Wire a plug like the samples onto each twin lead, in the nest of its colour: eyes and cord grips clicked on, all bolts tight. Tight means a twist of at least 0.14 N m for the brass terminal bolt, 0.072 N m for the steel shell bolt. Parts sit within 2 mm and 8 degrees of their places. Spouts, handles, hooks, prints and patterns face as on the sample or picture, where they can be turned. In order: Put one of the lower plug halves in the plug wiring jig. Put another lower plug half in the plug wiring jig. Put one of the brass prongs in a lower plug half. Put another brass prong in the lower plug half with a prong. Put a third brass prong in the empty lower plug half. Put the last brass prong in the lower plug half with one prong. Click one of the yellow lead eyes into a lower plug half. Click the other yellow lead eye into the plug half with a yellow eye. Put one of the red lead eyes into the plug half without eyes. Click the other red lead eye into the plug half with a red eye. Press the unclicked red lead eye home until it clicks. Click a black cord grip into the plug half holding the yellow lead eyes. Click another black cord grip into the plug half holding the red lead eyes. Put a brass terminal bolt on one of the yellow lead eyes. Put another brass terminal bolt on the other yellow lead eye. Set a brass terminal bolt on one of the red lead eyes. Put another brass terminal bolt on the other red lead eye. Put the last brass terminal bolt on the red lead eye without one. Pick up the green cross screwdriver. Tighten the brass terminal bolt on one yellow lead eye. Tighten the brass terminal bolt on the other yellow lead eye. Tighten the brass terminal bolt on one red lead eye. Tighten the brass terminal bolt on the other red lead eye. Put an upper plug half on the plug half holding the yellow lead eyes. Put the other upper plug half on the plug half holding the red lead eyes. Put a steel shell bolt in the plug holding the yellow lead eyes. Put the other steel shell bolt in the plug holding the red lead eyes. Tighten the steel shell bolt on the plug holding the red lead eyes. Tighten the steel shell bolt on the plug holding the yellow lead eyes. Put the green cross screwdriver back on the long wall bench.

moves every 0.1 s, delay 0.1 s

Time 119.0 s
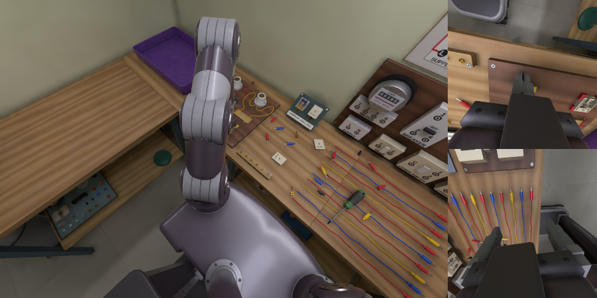C561 R648644228500600500438501421094e594543224 L503681370501600501429500571003e498559345

hold
L499501499
L499502499
hold
L499501499
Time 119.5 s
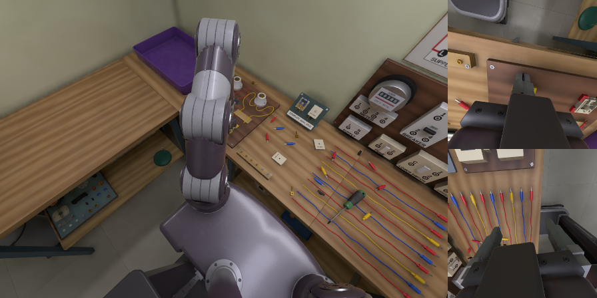C561 R648644228500600500438501421094e594543224 L502682370501600501429500571003e498560345

hold
hold
hold
L500499499500500500510
L500499499500500500506
hold
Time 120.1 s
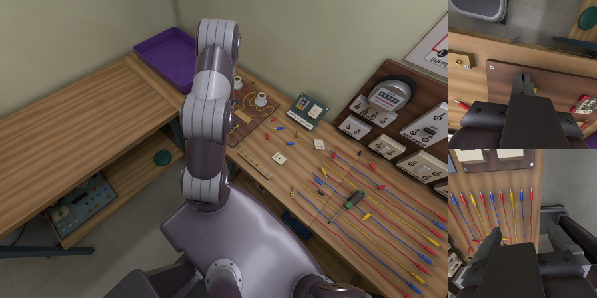C561 R648644228500600500438501421094e594543224 L502682370501600501429500571014e498560345

hold
L499500500
hold
hold
hold
L500492499
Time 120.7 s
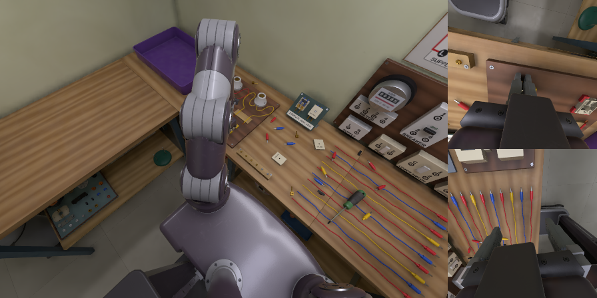C561 R649644228500600500438501421094e594543224 L502682370501600501429500571009e498560346

L501485498500502500500
L508480491500510500500
L518479484500519500509
L530484484500528500500
L539492485500535500500
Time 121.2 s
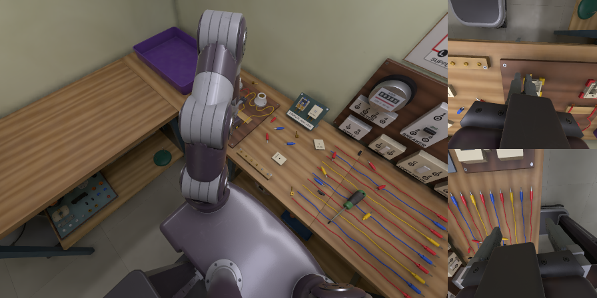C561 R649644229500600500438501421094e594543224 L508674366501600501445499584018e500554339

L544497483500537500500
L545499480499538499500
L545500476499538499500
L545500471500538499500
L544499467500538499500
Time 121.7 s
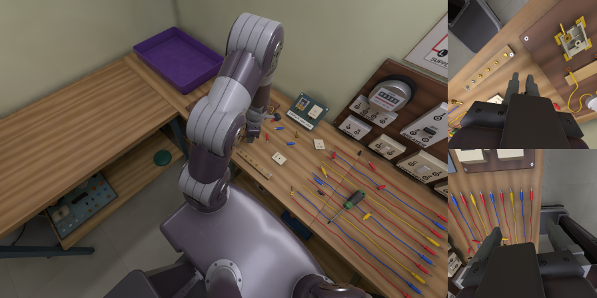C561 R648644228500600500438500421094e594543224 L532673355500600501513499599018e515552332

L542499464499538499500
L538499461499538499500
L535500459499538499500
L532500457499538499500
L528500456499538499500
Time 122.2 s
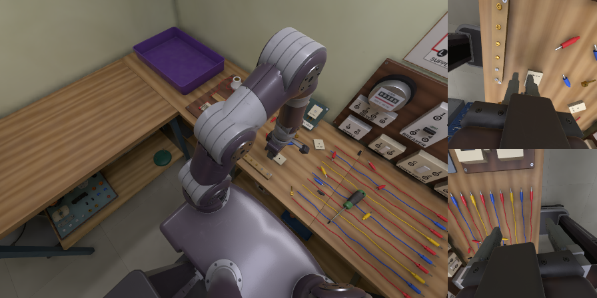C561 R648644228500600500438501421094e594543224 L554673334500600501575499566018e529552319

L523499457499538499500
L519500459499537499500
L520502464499534499500
L522505471499530500500
L519509480499522500500
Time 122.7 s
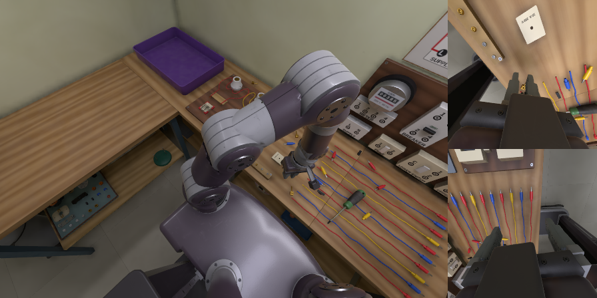C561 R648644229500600500438501421094e594543224 L567673313501600501600499504018e538553305

L513513486499515499500
L506513493499508499500
L501509498
L499504500
hold
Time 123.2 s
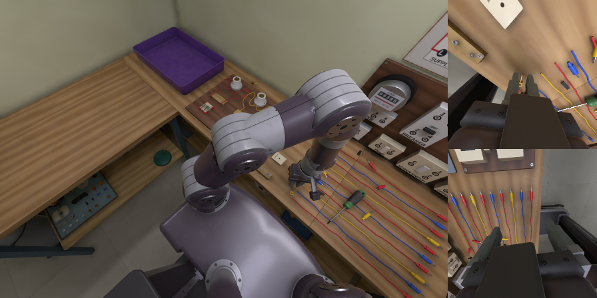C561 R648644229500600500438501421094e594543224 L572679308500600500599499485018e544558302

hold
L499505499
L499510499
L499512500
L499512500
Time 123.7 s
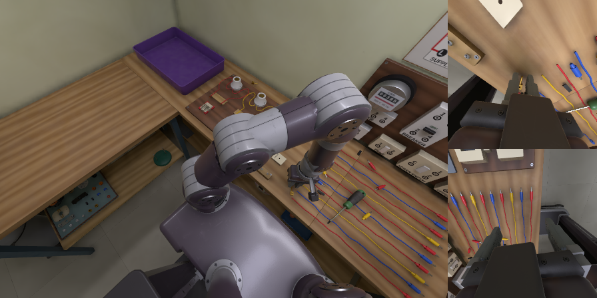C561 R648644229500600501438501421094e594543224 L572682308501600499599499485018e546560302

L499510500501500500500
L499507500
hold
hold
L499500500
L499500500500500500482
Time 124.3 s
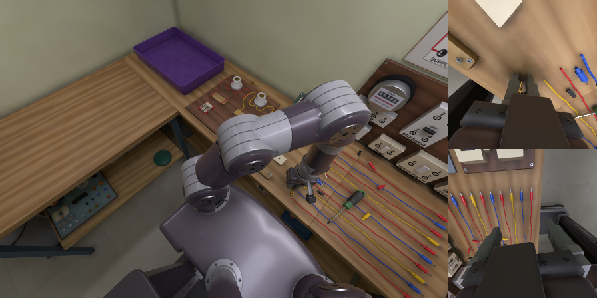C561 R648644229500600501438501421094e594543224 L572686308501600500599499485018e548564303

hold
hold
hold
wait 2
L498493500
L497485501500499499500
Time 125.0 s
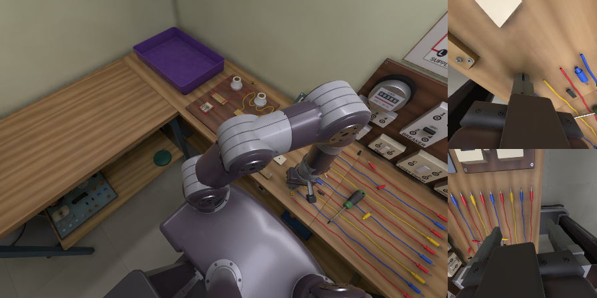C561 R648644229500600500438501421094e594543224 L572686308500600500599500485003e548564303

L493475506500494499500
L486469513500487500500
L478474524499476501500
L473484534500466501500
L473493541500462501500
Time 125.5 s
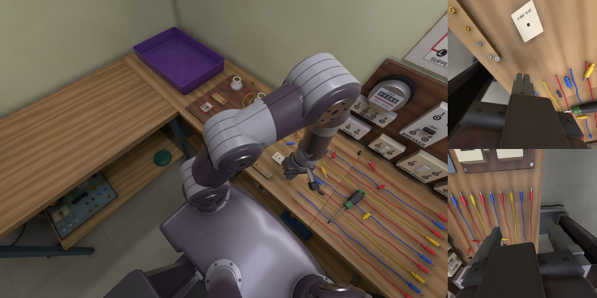C561 R648644229500600501438501421094e594543224 L565673316501600500599499512003e539554305

L474498545500461500500
L472500547501462500500
L467500546501462501500
L462499544501462501500
L458499543501461501500
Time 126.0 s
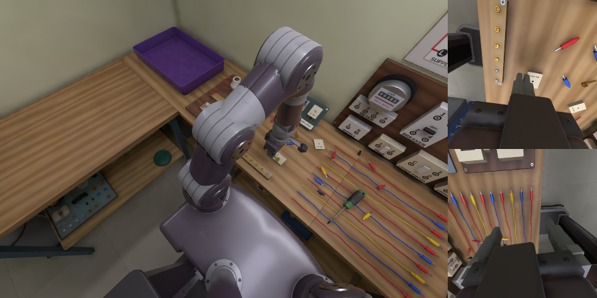C561 R648644228500600501438501421094e594543224 L549673340501600499566500575003e528552320

L455500539501462501500
L452500536501461501500
L451500531501461501500
L450500526500462501500
L450500521500462501500
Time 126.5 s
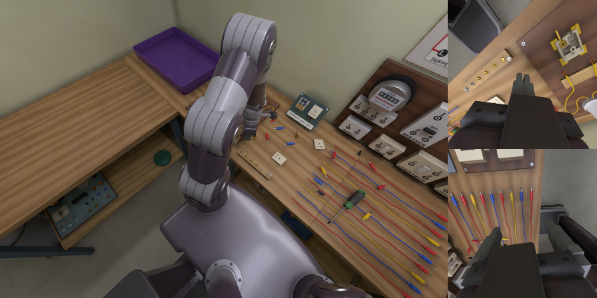C561 R648644228500600501438501421094e594543224 L524673359502600500498500600003e512552333

L452500518501462501500
L459501519500465501500
L466502521500470501500
L473505520500476502500
L481508516500482501500
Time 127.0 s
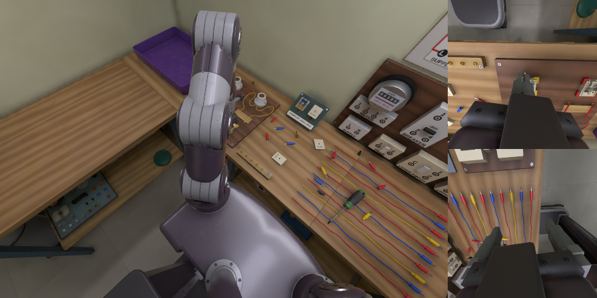C561 R649644229500600501438501421094e594543224 L503673370501600500439501579003e498554339

L490509508501490501500
L496508502
L499505499
hold
hold
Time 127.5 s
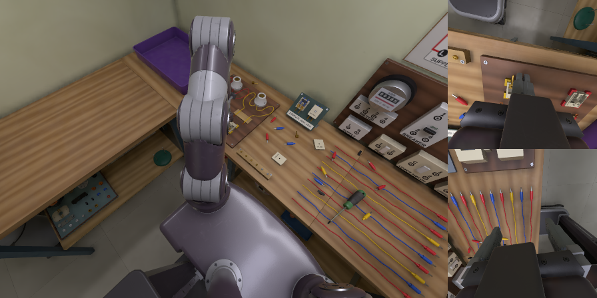C561 R648644228500600500438501421094e594543224 L499678374500600501430500571003e495558344

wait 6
L500501499500499499500
L501502499
L501503499
L500503499
L499503500
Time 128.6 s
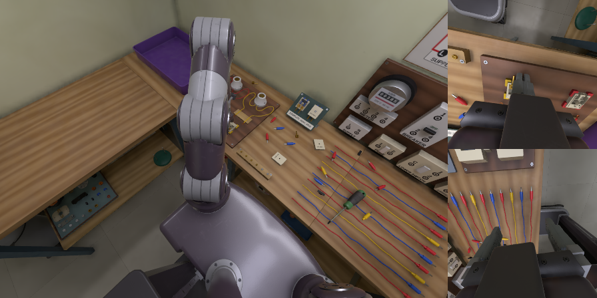C561 R649644228500600500438501421094e594543224 L499679373501600500429500571003e495559344

L499503500
L499502499
L499501499
hold
L499500499
